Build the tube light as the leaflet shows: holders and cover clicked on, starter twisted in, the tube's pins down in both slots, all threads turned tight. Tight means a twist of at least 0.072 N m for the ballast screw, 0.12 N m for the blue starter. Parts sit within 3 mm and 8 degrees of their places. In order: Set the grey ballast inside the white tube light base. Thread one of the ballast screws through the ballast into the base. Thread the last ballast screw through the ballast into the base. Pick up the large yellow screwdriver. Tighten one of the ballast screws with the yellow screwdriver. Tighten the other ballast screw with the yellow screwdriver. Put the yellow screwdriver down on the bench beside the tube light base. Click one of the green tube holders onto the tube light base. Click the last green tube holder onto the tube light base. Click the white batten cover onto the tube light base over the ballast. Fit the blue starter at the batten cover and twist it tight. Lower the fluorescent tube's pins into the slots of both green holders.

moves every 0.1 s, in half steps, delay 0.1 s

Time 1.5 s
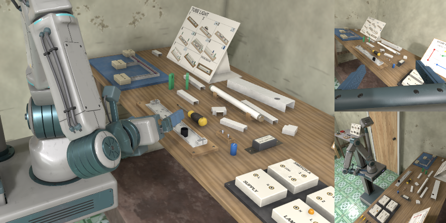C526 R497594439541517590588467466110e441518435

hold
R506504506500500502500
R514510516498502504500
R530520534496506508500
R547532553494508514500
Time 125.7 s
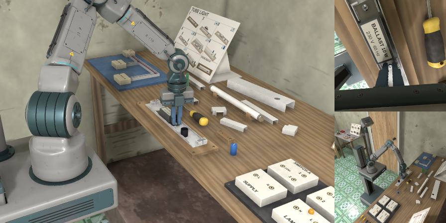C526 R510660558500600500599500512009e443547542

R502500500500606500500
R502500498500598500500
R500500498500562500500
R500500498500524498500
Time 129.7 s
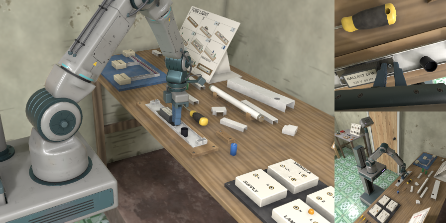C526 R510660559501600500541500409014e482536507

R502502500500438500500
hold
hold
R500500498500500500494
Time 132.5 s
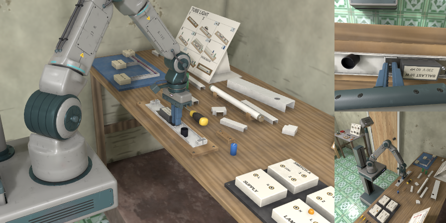C526 R510660559501600500449500586008e460537527

R500498498500606500500
R500498498500606500500
R500500498500606500500
R498504502500606500507
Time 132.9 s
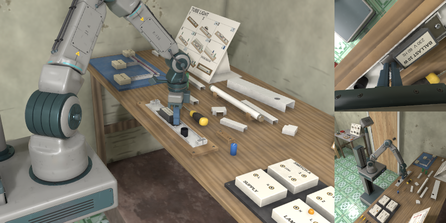C526 R510660558501600500525500597000e453540533

R500502502500582500500e472520526
R500502500500538500500
hold
R500502500500500500500
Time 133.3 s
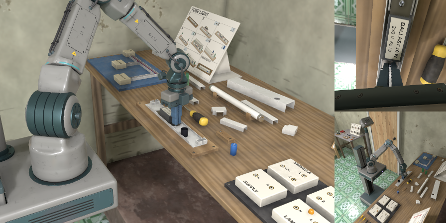C526 R510660559501600500573500568005e448543537

hold
hold
R500500500500500500509
hold
hold
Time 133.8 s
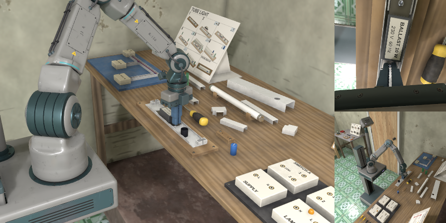C526 R510660559501600500574500568014e448543537

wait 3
R500496500
R500488500
R500478500
R502470502502500502500
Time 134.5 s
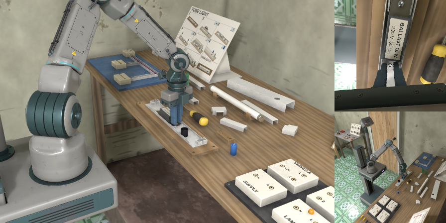C526 R510659559501600500574500568014e447543537

R512464506512504506500
R522462512522510510500
R538466522536514520500
R548474531548518529538
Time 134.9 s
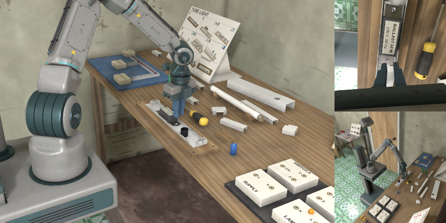C526 R512652560497600508576497565014e450538532

R558486535554522533500
R560494535556522537500e610534471
R558506535552520537500
R554516529548516535500
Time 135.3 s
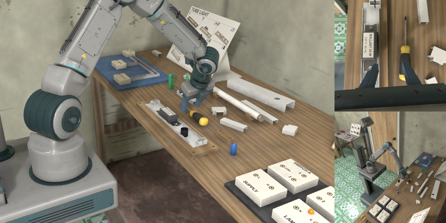C526 R523648567479587545586495551052e471541524

R538516520536512526500
R522512512522508516500
R508506506510504508500
hold
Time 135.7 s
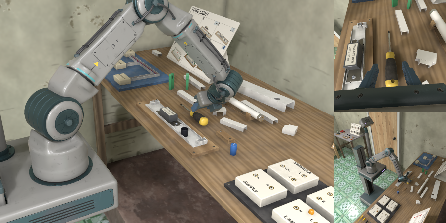C526 R532651572469568567591500542052e488551520

hold
hold
R498516500
R498532500
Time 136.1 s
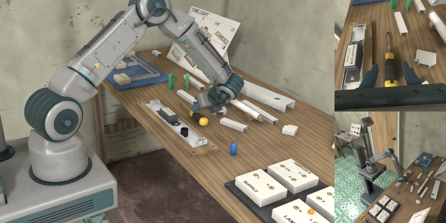C526 R532651572469566568591500542052e489552520

R498548500
R498552500
R498540500
R500522500502500498500
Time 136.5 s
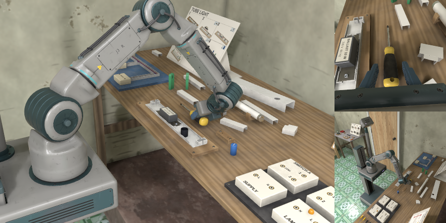C526 R531660572468566568591500542052e492557522

R500510498
R500504498500500500500
hold
hold
